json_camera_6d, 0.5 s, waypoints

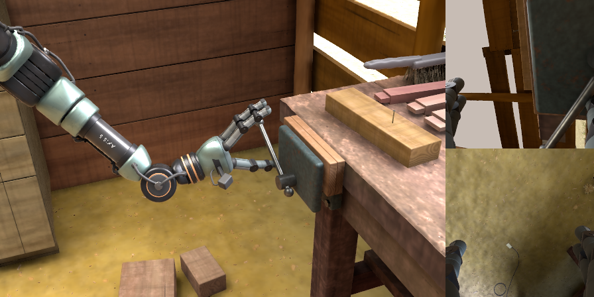R -176 388 169, 4 86 51, 55 -44 71, 126, tips 0 -75 146, 12 74 147, -12 74 147. L 90 -25 1026, 92 -39 6, 24 68 69, 126, tips 0 85 140, 12 -74 147, -12 -74 147. Camera 1257, -4 -86 -51
{"right": {"position": [-0.176, 0.388, 0.169], "rotation": [-0.832, -0.256, 0.492, 0.553, -0.441, 0.707], "gripper": 0.126, "thumb": [0.000, -0.075, 0.146], "index": [0.012, 0.074, 0.147], "middle": [-0.012, 0.074, 0.147]}, "left": {"position": [0.090, -0.025, 1.026], "rotation": [0.312, 0.622, -0.719, 0.240, 0.680, 0.693], "gripper": 0.126, "thumb": [0.000, 0.085, 0.140], "index": [0.012, -0.074, 0.147], "middle": [-0.012, -0.074, 0.147]}}

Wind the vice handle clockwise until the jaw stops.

{"right": {"position": [-0.178, 0.390, 0.167], "rotation": [-0.832, -0.255, 0.493, 0.553, -0.443, 0.705], "gripper": 0.126, "thumb": [0.000, -0.075, 0.146], "index": [0.012, 0.074, 0.147], "middle": [-0.012, 0.074, 0.147]}, "left": {"position": [0.088, -0.020, 1.030], "rotation": [0.307, 0.616, -0.726, 0.260, 0.679, 0.686], "gripper": 0.113, "thumb": [0.000, 0.055, 0.152], "index": [0.012, -0.074, 0.147], "middle": [-0.012, -0.074, 0.147]}}
